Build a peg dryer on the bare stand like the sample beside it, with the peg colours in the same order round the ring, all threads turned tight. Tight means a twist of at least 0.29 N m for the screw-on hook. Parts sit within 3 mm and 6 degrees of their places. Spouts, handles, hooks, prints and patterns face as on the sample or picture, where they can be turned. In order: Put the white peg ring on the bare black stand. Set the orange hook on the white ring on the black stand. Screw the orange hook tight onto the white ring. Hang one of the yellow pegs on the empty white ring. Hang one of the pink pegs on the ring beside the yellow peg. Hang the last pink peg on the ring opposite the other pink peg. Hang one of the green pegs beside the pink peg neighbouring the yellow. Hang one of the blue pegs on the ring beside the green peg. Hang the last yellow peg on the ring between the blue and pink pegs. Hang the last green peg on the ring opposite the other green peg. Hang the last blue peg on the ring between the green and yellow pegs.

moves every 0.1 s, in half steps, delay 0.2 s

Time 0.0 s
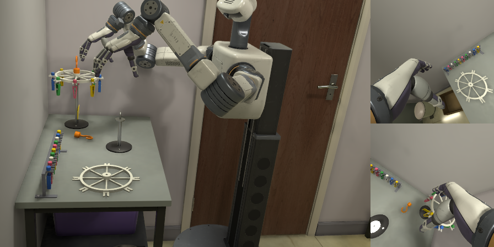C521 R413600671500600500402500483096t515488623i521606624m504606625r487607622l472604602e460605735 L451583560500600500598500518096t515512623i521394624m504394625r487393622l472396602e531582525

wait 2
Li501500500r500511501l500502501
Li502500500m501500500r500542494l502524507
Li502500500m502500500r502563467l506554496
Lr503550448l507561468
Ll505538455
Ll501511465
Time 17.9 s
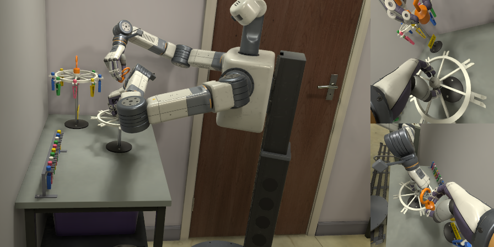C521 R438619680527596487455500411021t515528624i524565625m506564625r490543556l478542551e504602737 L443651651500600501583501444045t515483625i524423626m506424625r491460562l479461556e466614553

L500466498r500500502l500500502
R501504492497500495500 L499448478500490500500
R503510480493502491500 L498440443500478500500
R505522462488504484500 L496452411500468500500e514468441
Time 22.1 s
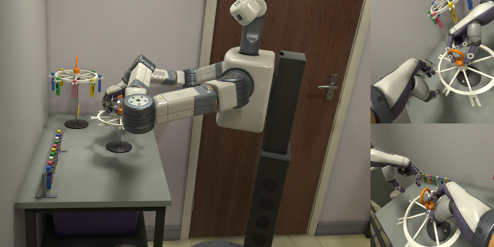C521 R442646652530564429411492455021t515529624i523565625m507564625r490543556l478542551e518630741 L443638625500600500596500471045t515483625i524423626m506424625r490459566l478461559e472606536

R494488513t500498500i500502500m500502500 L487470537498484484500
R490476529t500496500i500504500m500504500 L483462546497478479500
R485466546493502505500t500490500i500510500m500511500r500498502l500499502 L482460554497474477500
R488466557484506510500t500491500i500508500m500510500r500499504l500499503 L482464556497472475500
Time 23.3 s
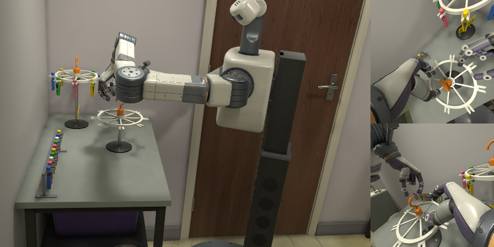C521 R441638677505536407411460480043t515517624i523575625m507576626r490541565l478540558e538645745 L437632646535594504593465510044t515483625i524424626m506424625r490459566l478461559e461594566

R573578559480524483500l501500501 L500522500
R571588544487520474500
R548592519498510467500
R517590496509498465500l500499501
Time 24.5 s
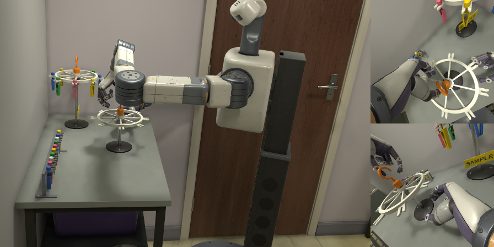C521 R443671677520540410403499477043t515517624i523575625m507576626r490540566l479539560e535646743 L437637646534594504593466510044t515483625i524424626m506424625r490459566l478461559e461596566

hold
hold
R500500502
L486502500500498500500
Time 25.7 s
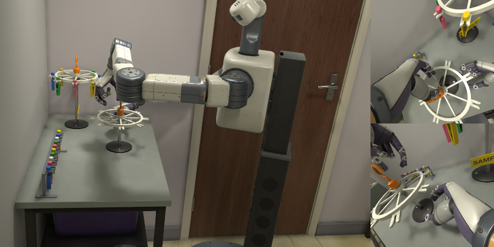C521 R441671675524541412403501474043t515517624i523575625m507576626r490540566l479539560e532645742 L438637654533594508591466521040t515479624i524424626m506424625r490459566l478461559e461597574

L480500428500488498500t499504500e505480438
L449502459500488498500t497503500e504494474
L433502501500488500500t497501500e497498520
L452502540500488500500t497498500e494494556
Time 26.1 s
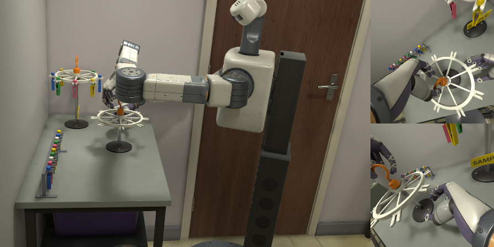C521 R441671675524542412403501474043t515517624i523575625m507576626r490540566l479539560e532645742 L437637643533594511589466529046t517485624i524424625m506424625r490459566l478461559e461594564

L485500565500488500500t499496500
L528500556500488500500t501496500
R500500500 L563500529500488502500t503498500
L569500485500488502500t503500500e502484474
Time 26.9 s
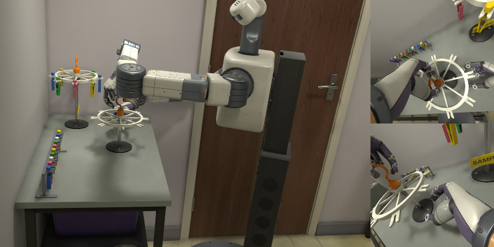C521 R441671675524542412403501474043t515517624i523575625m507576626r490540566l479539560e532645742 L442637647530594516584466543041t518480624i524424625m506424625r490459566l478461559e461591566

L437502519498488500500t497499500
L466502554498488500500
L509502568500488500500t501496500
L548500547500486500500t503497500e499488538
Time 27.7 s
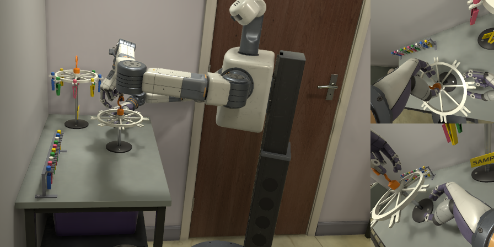C521 R441672675524541412403501474043t515517624i523575625m507576626r490540566l479539560e532645742 L440638651527594520575466557040t516479624i524424625m506424625r490459566l478461559e461587572

L450502453500488500500t497502500
L436500495500488500500
L448500537500488500500t498497499
L483502562500488500500
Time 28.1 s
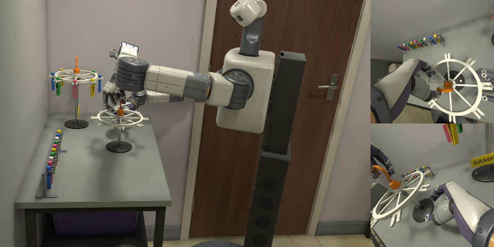C521 R441671675524542412403501474043t515517624i523575625m507576626r490540566l479539560e532645742 L435638640525594523570466563047t514486625i524424625m506424625r490459566l478461559e462584565

L528502562500486500500t502497500
L556500534500486500500t504500500
L561500496500488500500
L545500470500492500500t501503500e503488466
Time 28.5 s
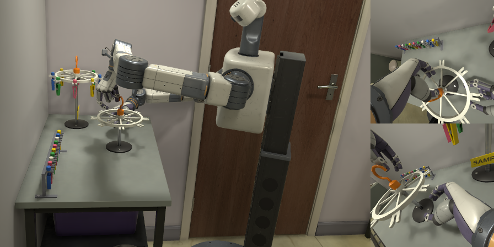C521 R441672675524542412403501474043t515517624i523575625m507576626r490540566l479539560e532645742 L437638651523594525564466569040t515479624i524424625m506424625r490459566l478461559e461585575

L523500463500494500500t499504500e503484464
L509496479495496503500e504472488
L506494497486498510500t493501500e505458521
L509488511477500519500e509442552
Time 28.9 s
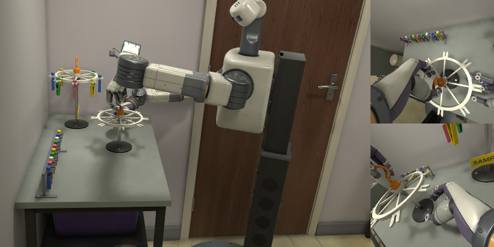C521 R441671675524542412403501474043t515517624i523575625m507576626r490540566l479539560e532645742 L442638646522594526561466572045t522484624i524424625m506424625r490459566l478461559e462582570

L509484519470502524500t491498500e512444572
L509486523470502526500t491498500e514456577
L507488523472502524500t493498500e516464575
L504492517479500517500t500499500e516468557
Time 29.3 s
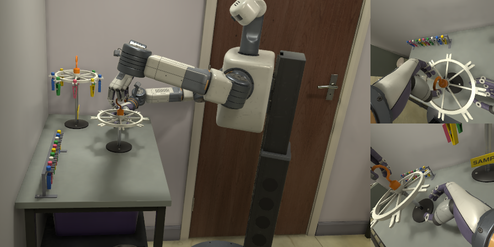C521 R441671675524542412403501474043t515517624i523575625m507576626r490540566l479539560e532645742 L443636648510599512563485576044t515483624i524424625m506424625r490459566l478461559e464573582

L501494508489500509500t503500500e510482532
hold
Lt502500500
L500502500
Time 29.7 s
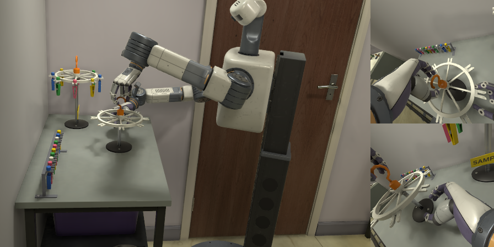C521 R441671675524542412403501474043t515517624i523575625m507576626r490540566l479539560e532645742 L444635650500600500564500577043t514482624i524424625m506424625r490459566l478461559e466569590

hold
hold
hold
L500500502
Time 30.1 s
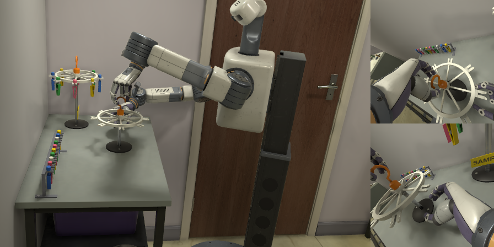C521 R441671675524542412403501474043t515517624i523575625m507576626r490540566l479539560e532645742 L444635650500600500564500577043t515482624i524424625m506424625r490459566l478461559e465569590

hold
hold
hold
L500502500500474500500e509486521
L502502500500448500500e518474543
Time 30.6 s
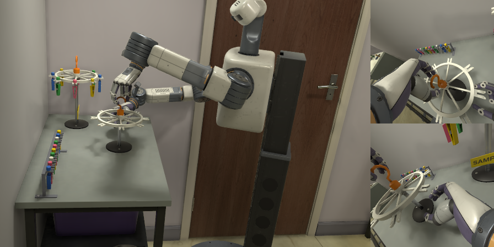C521 R441671675524542412403501474043t515517624i523575625m507576626r490540566l479539560e532645742 L444635651500600500564500577043t515482624i524424625m506424625r490459566l478461559e466569590

L502500502500432500500e521474553
L502498502500434500500e521478549
L500498502500456500500
L500498500
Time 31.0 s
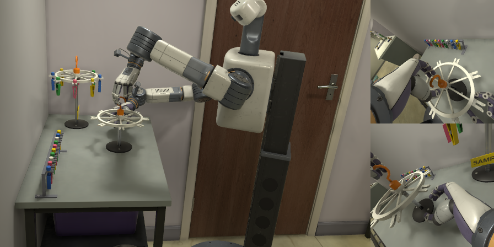C521 R441671675524542412403501474043t515517624i523575625m507576626r490540566l479539560e532645742 L444635651500600500531500595043t515482624i524424625m506424625r490459566l478461559e469565598

hold
hold
hold
hold
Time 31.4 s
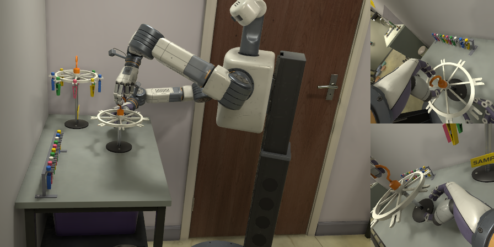C521 R441671675524542412403501474043t515517624i523575625m507576626r490540566l479539560e532645742 L444635651500600500523500597043t515482624i524424625m506424625r490459566l478461559e470564600

hold
L498500498
hold
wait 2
Lt500493500i497507500m498508500
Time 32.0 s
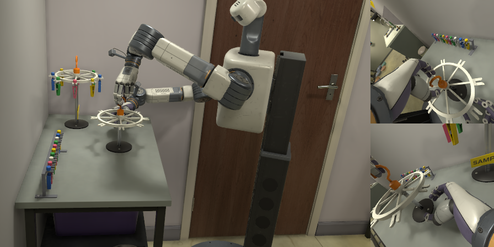C521 R441671675524542412403501474043t515517624i523575625m507576626r490540566l479539560e532645742 L444635650500600500523500597043t515482624i524424625m506424625r490459566l478461559e470564600

Lt500486500i498509501m498511500
Li498509501m498511500
Li500508500m500507500
Lm500504500
hold
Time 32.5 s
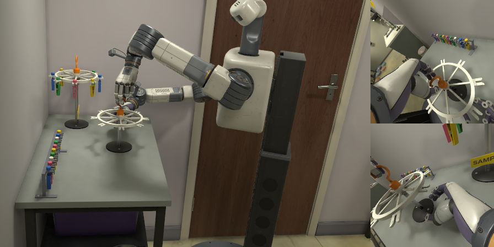C521 R441671675524542412403501474043t515517624i523575625m507576626r490540566l479539560e532645742 L444635650500600500523500597021t515470624i521433626m504435625r490459566l478461559e470564600

hold
hold
hold
L500500500500522500500
L500500498500546500500e502478482
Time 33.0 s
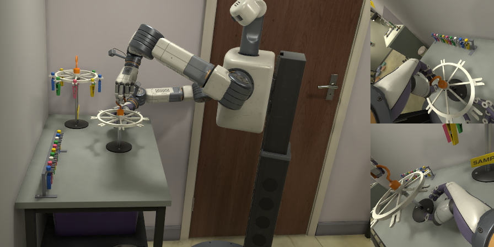C521 R441671675524542412403501474043t515517624i523575625m507576626r490540566l479539560e532645742 L444635650500600500523500597016t515468624i521437625m504438625r490459566l478461559e470564600

L500498498500566500500
L500498498500576500500
L498500498500582500500
L498500498500584500500e498478441
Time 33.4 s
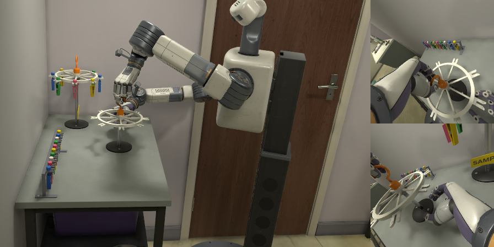C521 R441671675524542412403501474043t515517624i523575625m507576626r490540566l479539560e532645742 L444635650500600500557500582016t515468624i521437625m504438625r490459566l478461559e470560594

L498500498500584500500t499500500i499501500
L498500498500584500500t498499500i499502500
L498500500500584500500t496498500e498494425
L498500500500584500500t495497499i500503499
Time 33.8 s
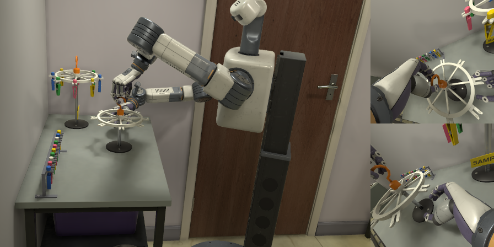C521 R441671675524542412403501474043t515517624i523575625m507576626r490540566l479539560e532645742 L443635650500600500595500532017t517470625i520437626m504438625r490459566l478461559e469557582

L498500500500584500500t493496498i501504499
L498500500500584500500t493495497i502505498e501510419
L498500500502584500500
L498500502502584500500
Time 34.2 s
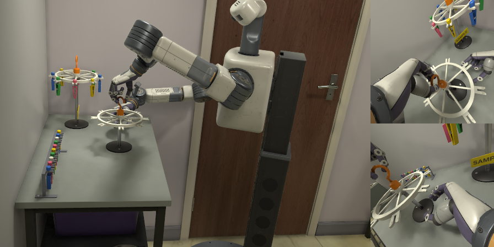C521 R441671675524542412403501474043t515517624i523575625m507576626r490540566l479539560e532645742 L443635650500600499597500477017t517470624i521437625m504438625r490459566l478461559e469558567

L500498502500574500500t496498500i500501500e504520440
L499498504500564500500t493497501
L501500504500552500500t487495500i501504500
L501500506502542500500t479492498i503507499
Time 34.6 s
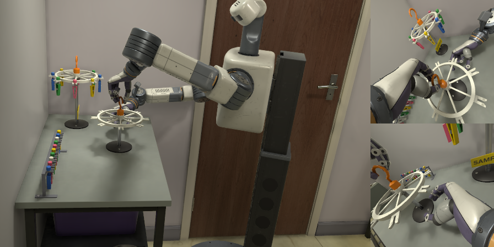C521 R441671675524542412403501474043t515517624i523575625m507576626r490540566l479539560e532645742 L442635649500600499580500440019t522471625i519435626m504438625r490459566l478461559e470561556

L503500505500528500500t473490495i503509499
L503502505500514500500t472488492i503512497
hold
hold
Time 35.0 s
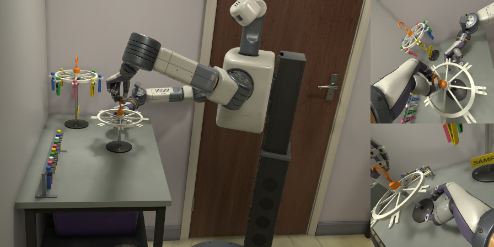C521 R441671675524542412403501474043t515517624i523575625m507576626r490540566l479539560e532645742 L442635650500600500568500427018t518470626i520436627m504438625r490459566l478461559e470563552

L502500502
L502500502500510500500
L502500502500516500500e501500496
L502500502500518500500
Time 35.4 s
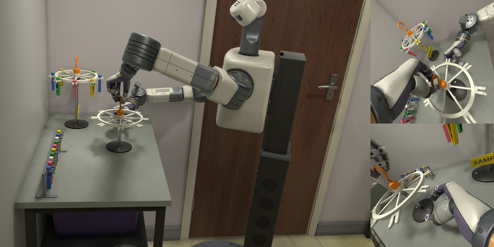C521 R441671675524542412403501474043t515517624i523575625m507576626r490540566l479539560e532645742 L442635650500600500568500427018t517471625i520437626m504438625r491459566l478461559e470564552

L502500502500514500500t496496499i502502498
Lt494494498i503501498
Lt491492497i504502498
Lt488490496i504504498
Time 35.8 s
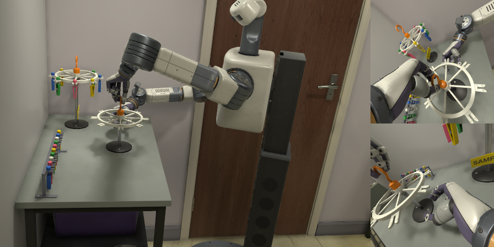C521 R441671675524542412403501474043t515517624i523575625m507576626r490540566l479539560e532645742 L442635650500600500563500423019t520471625i520436625m504438625r490459566l478461559e470564552

Lt486490496i503507499
L505498505500508500500t483489496i502509500
L505498505500512500500
L505500505500512500500
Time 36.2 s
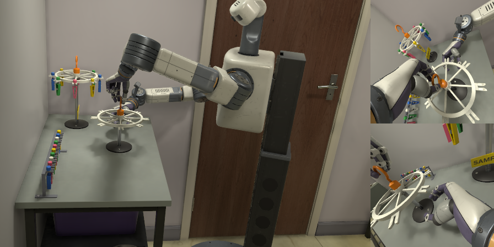C521 R441671675524542412403501474043t515517624i523575625m507576626r490540566l479539560e532645742 L442635649500600500563500422018t521470624i522436626m504438625r490459566l478461559e470564551

hold
Lt491497499i499501498
Lt486495498i499500498
Lt480492497i499500498
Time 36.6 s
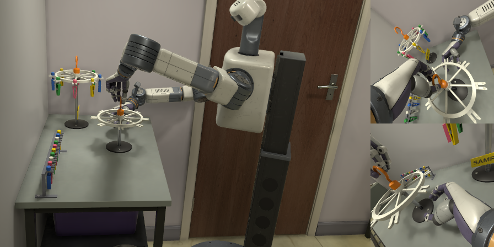C521 R441671675524542412403501474043t515517624i523575625m507576626r490540566l479539560e532645742 L442635650499600500560500420019t521471625i520436626m504438625r490459566l478461559e470564551

L503498505500496498500t492497499i501501500
L502496502500480500500t502500500i501501501
L502496502500460500500t502503500i502499501m500498500
L504496503500436500500t502503500m500497500e501472538
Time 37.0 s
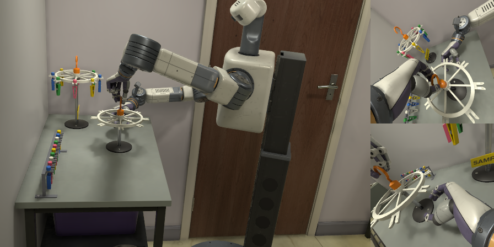C521 R441671675524542412403501474043t515517624i523575625m507576626r490540566l479539560e532645742 L442635650500600500564500423019t520470625i519435626m504438625r490459566l478461559e470564552

L506498503500420500500
L504498503500412500500e498468572
L502490502500420500500
L500476502498436502500t497499500i502499500m501500500
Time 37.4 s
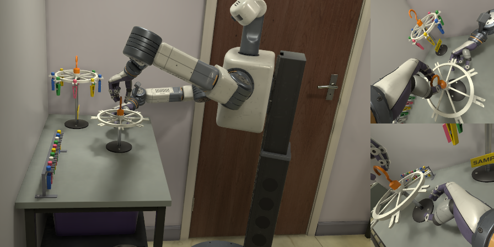C521 R441671675524542412403501474043t515517624i523575625m507576626r490540566l479539560e532645742 L443634650500600500594500467024t522473625i520434626m504435625r490459566l478461559e470559561

L500458502498452502500t495499500i502500500
L500442502498456500500t495499500i502501500m502500500
L500446500500466500500e517468525
L500468500t498499500e512478514
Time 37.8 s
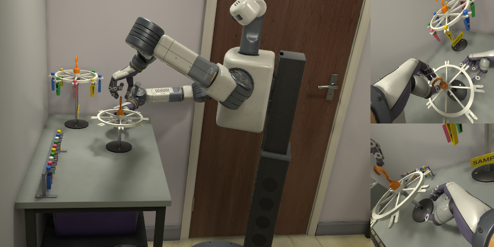C521 R441671675524542412403501474043t515517624i523575625m507576626r490540566l479539560e532645742 L443627651500600500600500497023t517472625i522434626m505435625r490459566l478461559e471553570

L500490500
hold
hold
Lt500501500i501498500
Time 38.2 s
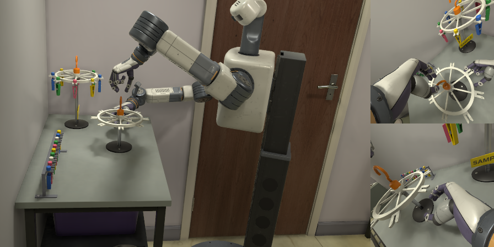C521 R441671675524542412403501474043t515517624i523575625m507576626r490540566l479539560e532645742 L443623651500600500600500505022t515472625i523435626m506435625r490459566l478461559e473550572

Lt500510501i500488502m499508494
Lt499524502i497474502m499519477
Lt500534499i495467498m500520461
Lt500530496i495473495m501511464
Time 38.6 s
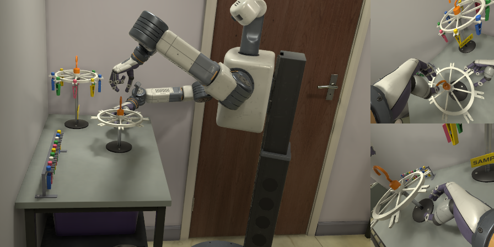C521 R441671675524542412403501474043t515517624i523575625m507576626r490540566l479539560e532645742 L443623651500600500600500505040t515488627i522414629m504450609r490459566l478461559e473550572

Li494486496m501504476
hold
Lm500500494
Lt500501500m500499496
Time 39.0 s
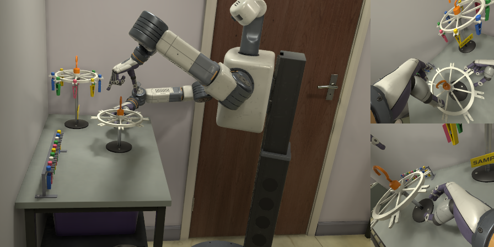C521 R441671675524542412403501474043t515517624i523575625m507576626r490540566l479539560e532645742 L443623651500600500600500505070t515511623i515395624m506458578r491459566l478461559e473550572

hold
hold
L481500489500498500500t500482502i500517502
L460500480500496500500
L440504469500494500500t500485501i500514501
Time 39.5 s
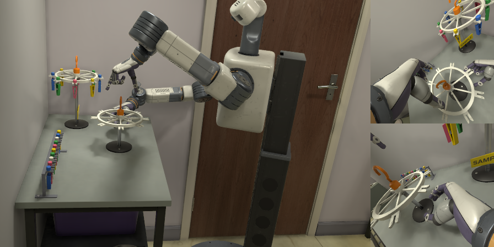C521 R441671675524542412403501474043t515517624i523575625m507576626r490540566l479539560e532645742 L443623651500600500600500505071t515512623i515395624m506457574r490459566l478461559e472551572

L430512466500494500500t500489500i500510500
L426520463500494500500t500488500i500510500
L426526465t500487500i500510500e490524482
L428532466500496500500t500489500i500511500e490524486
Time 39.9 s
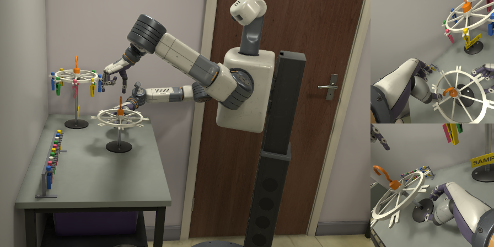C521 R441671675524542412403501474043t515517624i523575625m507576626r490540566l479539560e532645742 L432624645500600500600500508040t515491625i515416626m506457574r491459566l478461559e471555567

L430536466t500491500i500512500e490526488
L432540466500496500500t500491500i500507500
L432540468t500497500i500507500
L432542468500496500500t500496500
